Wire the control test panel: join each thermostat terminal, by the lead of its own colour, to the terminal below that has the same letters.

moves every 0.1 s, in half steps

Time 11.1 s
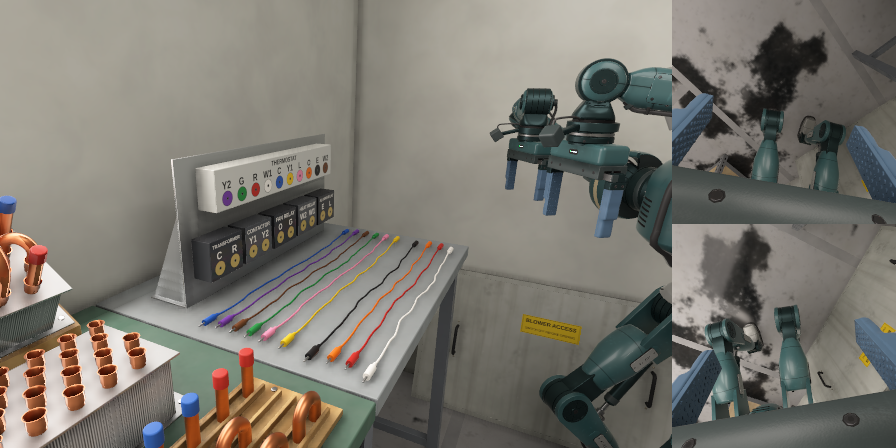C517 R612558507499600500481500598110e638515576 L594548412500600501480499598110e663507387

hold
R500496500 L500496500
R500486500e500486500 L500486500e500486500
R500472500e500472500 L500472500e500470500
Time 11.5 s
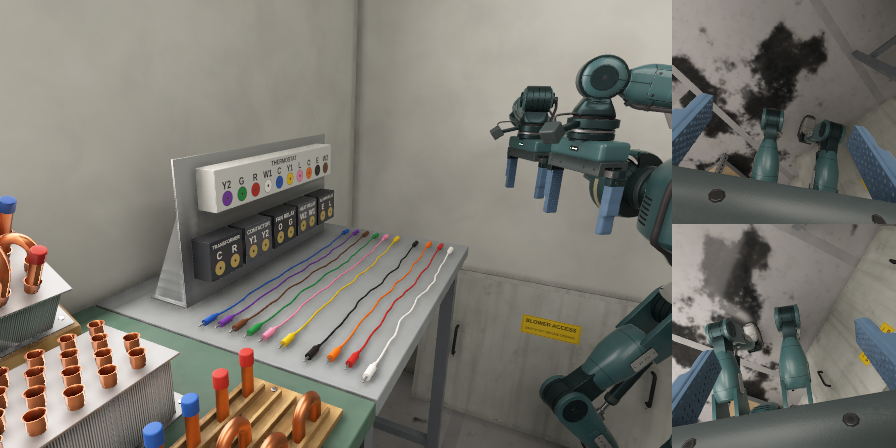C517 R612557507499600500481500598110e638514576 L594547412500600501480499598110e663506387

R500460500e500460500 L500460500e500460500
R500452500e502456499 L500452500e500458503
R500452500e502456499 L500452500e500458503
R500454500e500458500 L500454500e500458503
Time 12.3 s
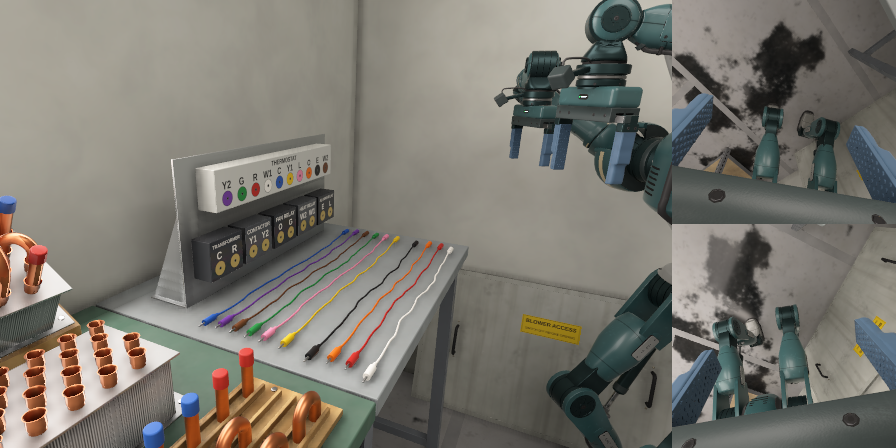C517 R612536507499600500481500598110e639496576 L594527412500600501480499598110e663488387

R500460500e500460500 L500458500e500458500
R500460500e500460500 L500460500e500458500
R500458500e500458500 L500460500e500458500
R500458500e500458500 L500458500e500458500
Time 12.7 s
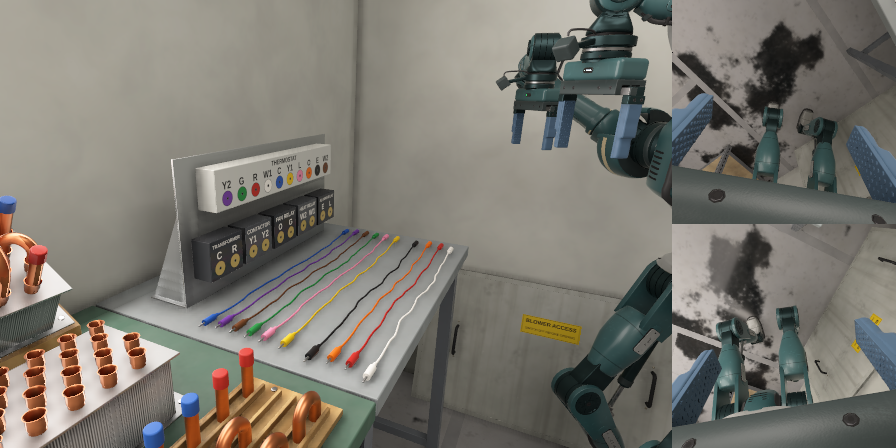C517 R612527507499600500481500598110e639487576 L594518412500600501480499598110e663479388

R500462500e500460500 L500462500e499460498
R500472500e498462501 L500472500e499462496
R500484500e500474503 L500484500e499474496
hold
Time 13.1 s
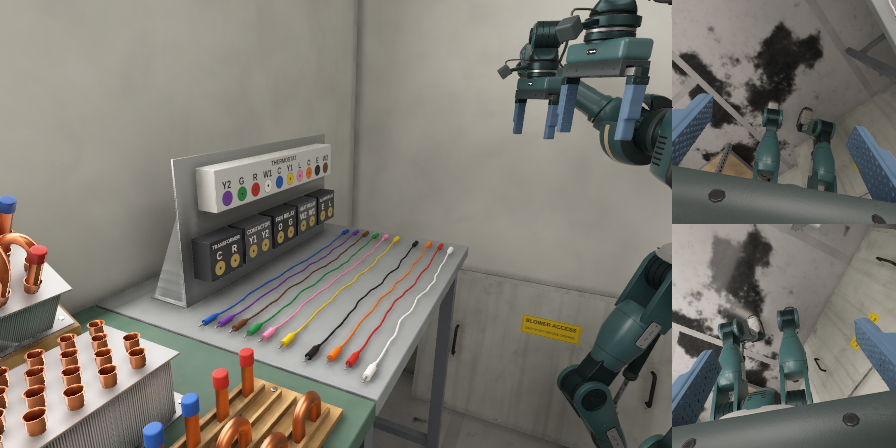C517 R612522507499600500481500598110e638480576 L594513412500600501480499598110e663471387

hold
hold
hold
R500498500
B501501499
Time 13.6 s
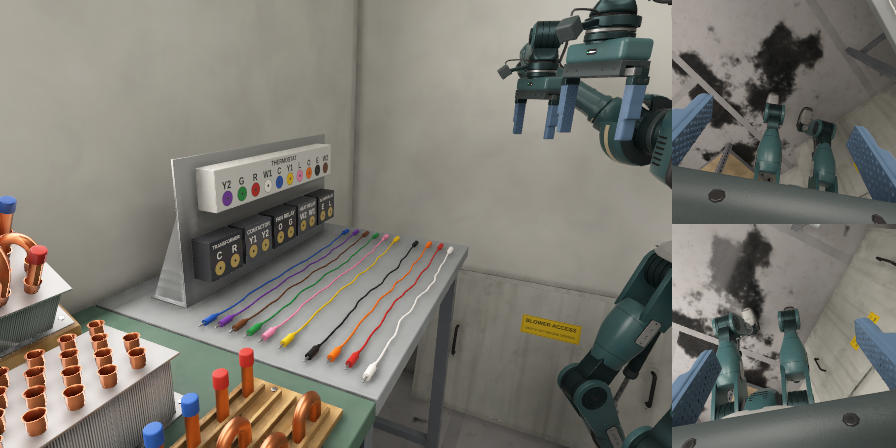C517 R612522507499600500481500598110e638480576 L594513412500600501480499598110e663471387

B504504496
B509507491
B514511486
B519516481
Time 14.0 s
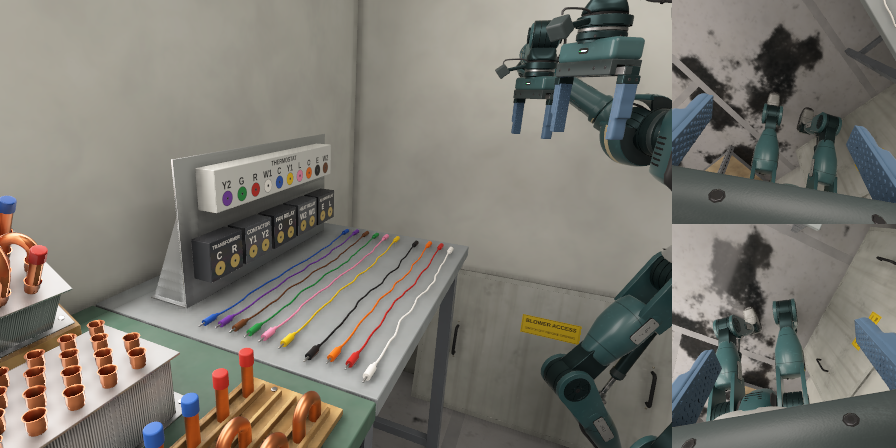C517 R610522506499600500483500599110e638480574 L590513412499600501482499598110e658471385

B523519477
B527522473
B530525470
B534528466
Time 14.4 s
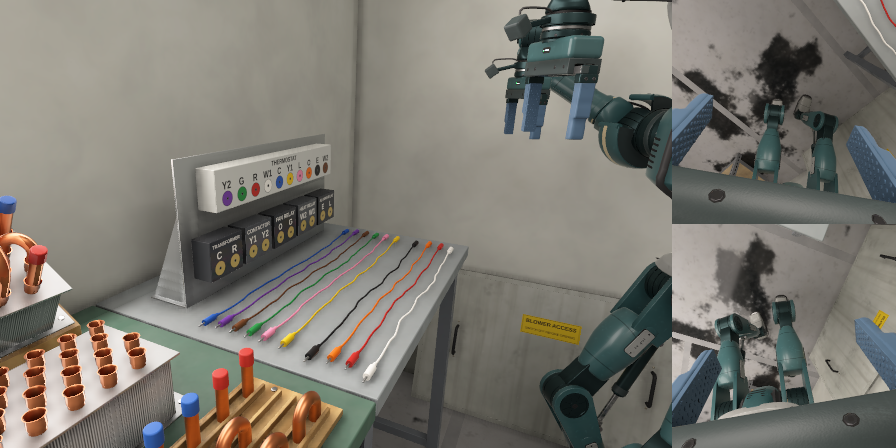C517 R603522503499600500491500600110e636480569 L575513411500600501490499600110e641471378

B538530463
B541533459
B543534457
B544535456
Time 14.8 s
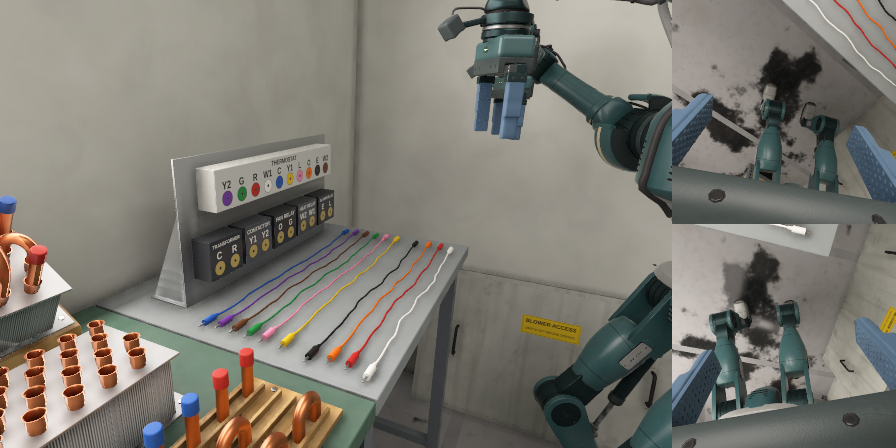C517 R592522499499600500503500600110e633480561 L553513411500600501502499600110e615471371

B546536455
B546537454
B546537454
B546536455
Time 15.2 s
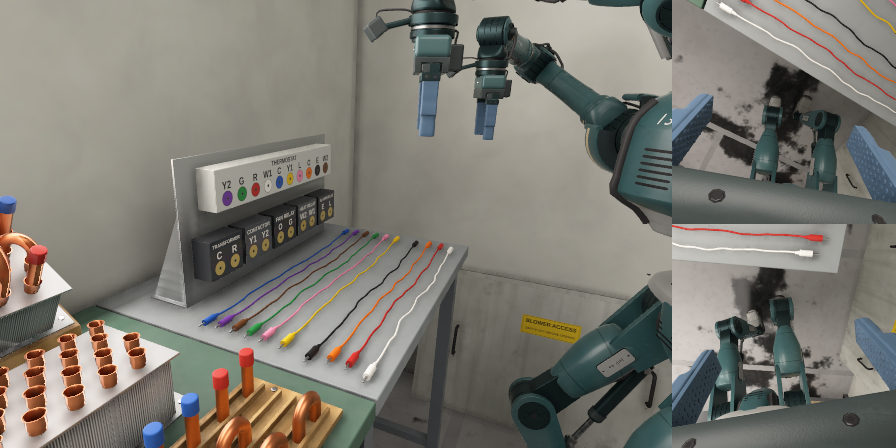C517 R579522497499600500517500599110e628480552 L528513414500600501516499599110e584471367

B545536456
B544535457
B542534458
B540531460
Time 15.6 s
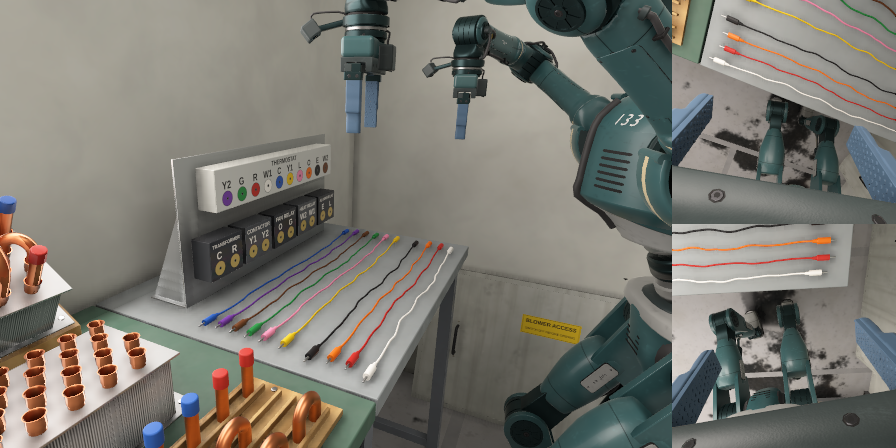C517 R566522496499600500529500596110e621480545 L505513421500600501529499596110e554471366

B537529463
B533527467
B530525470
B526521474
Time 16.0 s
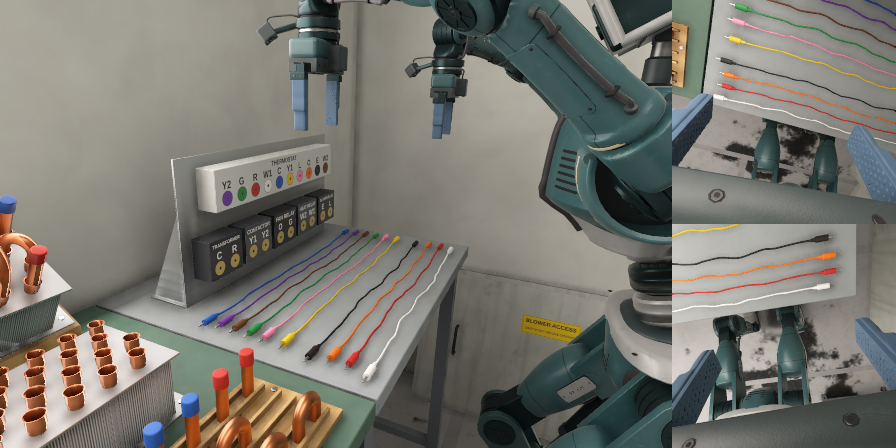C517 R556522497499600500539500592110e616480540 L488513428500600501538499592110e531471369

B522518478
B517514482
B512510487
B508507492
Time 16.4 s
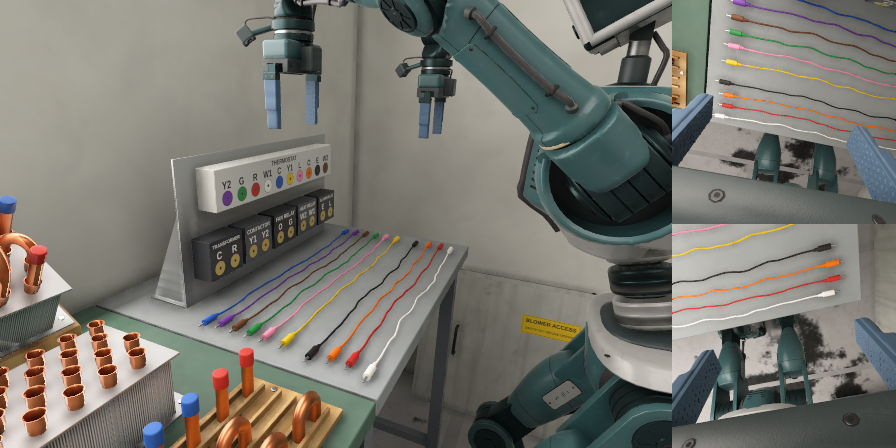C517 R550522498499600501544500590110e613480537 L479513433500600501543499590110e518471372

hold
hold
hold
hold
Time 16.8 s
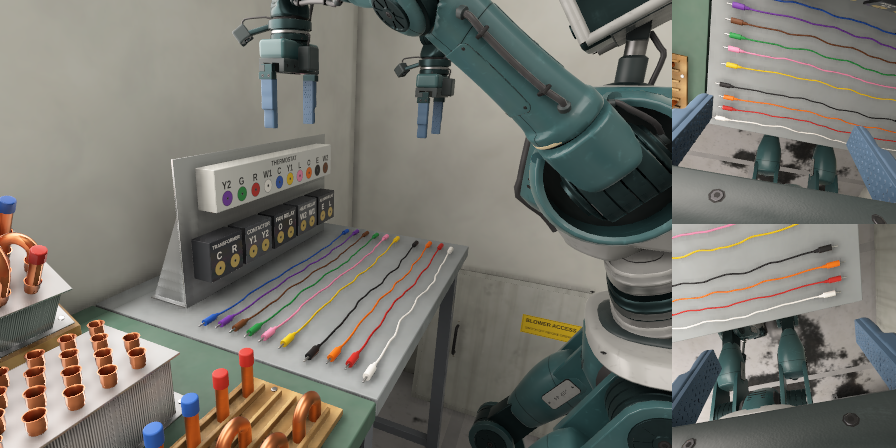C517 R550522498499600501544500590110e613480537 L478513434500600501544499590110e517471372

hold
hold
hold
hold
R496504498504500505500 L506508501502500506500
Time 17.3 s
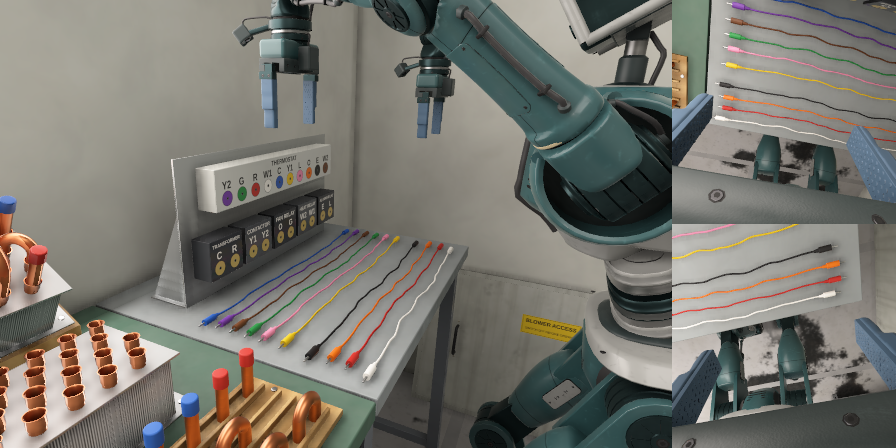C517 R550522498499600501544500590110e613480537 L478513434500600501544499590110e517471372

R490510493505500511500 L516516501505500511500
R483520487509500519500 L527528500510500520500
R477528485512500526500 L537538500513500528500
R473532483515500531500 L546546502515500531500
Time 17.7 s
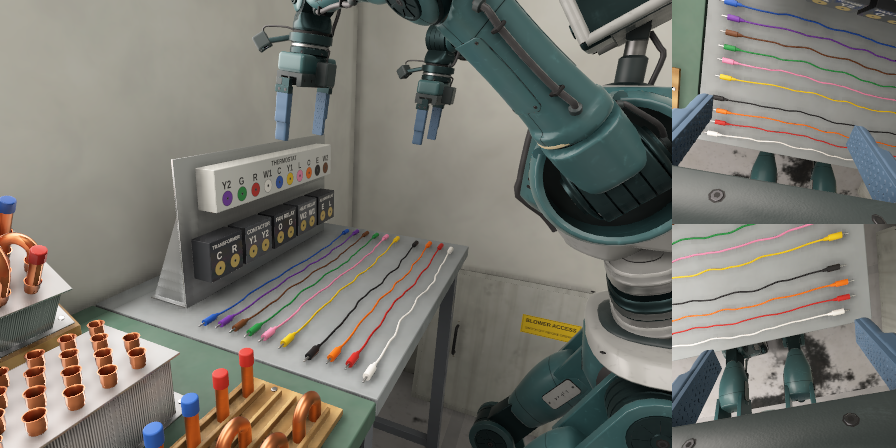C517 R546526496486599507544500590110e613480537 L483519434486599507544500590110e519469362

R470534482516500535500 L550548504516500533500
R469534481516500535500 L551550502516500533500
R470534482517500534500e489490491 L551550502516502533500e511500465
R472534481517500534500e482486486 L551550502516502533500e508500477
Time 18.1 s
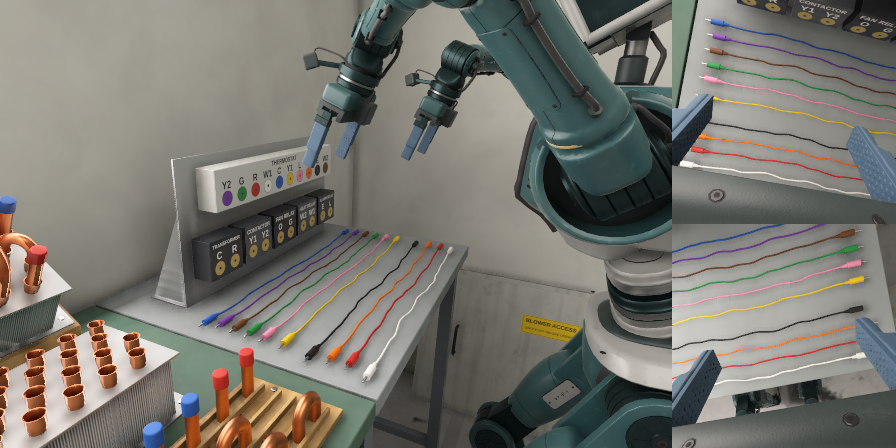C517 R540534492462590519545500589110e611479536 L493529435462590519544500590110e523468352

R470534480516500533500 L551550502516502533500e501502492
R472532481515500531500 L550548504516500533500e493504507
R474530484514498529500 L545544504514500529500e492502523
R481522487510498525500 L534534503511500522500e494496529
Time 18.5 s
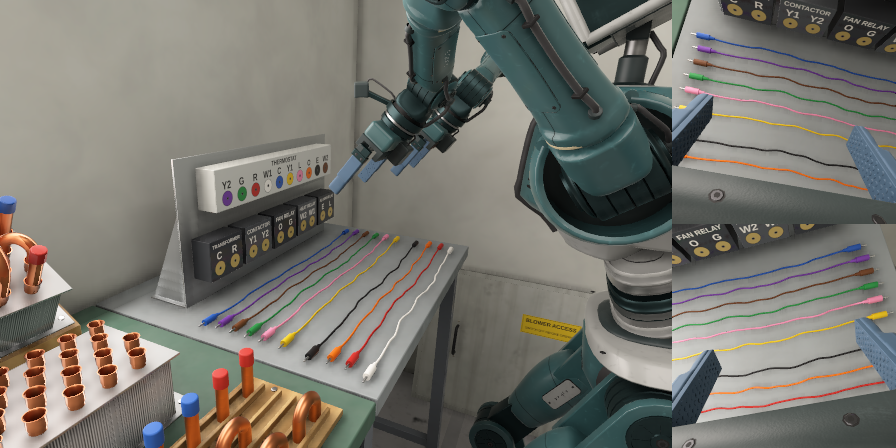C517 R533540488442576529544499590110e604477532 L504539435442576529544500590110e523468353

R488514494506500515500 L521520502508500514500e498496524
R495506496503500508500 L510510500505500506500
hold
L500500500
